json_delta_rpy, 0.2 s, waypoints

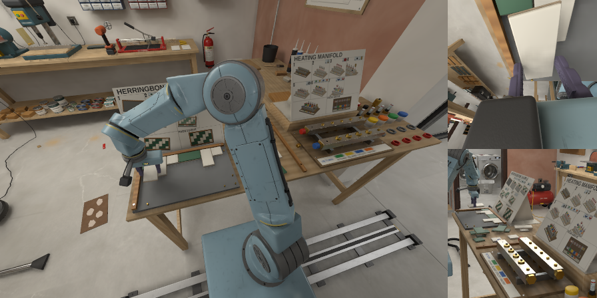R 390 374 76, 0 13 -99, 4 -99 -13, 48. Base. Head -15 47. Camera 17 165 534, 66 -17 -73, -25 -97 0

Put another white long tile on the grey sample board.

{"arm": {"position": {"x": -6.1, "y": 24.3, "z": -18.0}, "rotation": {"roll": 0.4, "pitch": -0.2, "yaw": -0.6}, "grip": 0.53}, "base": {"forward": 0.1, "left": 0.2, "turn_left": 0.0}}
